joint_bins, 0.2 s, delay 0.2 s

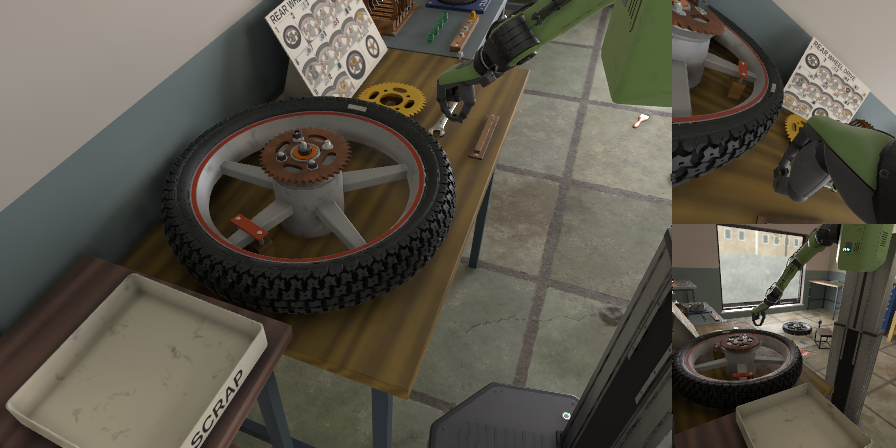R joints -44 58 108 -43 78, 279 -458 121, -3 -6 -100, 86 -50 1, 5, tips 14 32 123, 16 59 124, 7 45 63, -10 44 55. Torso joints 896. Base. Camera 272 550 777, 19 -69 -70, -97 -22 -6

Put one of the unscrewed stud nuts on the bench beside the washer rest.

128 119 100 165 117 0 128 128 128 128 128 128 128 128 128 128 128 128 128 128 128 128
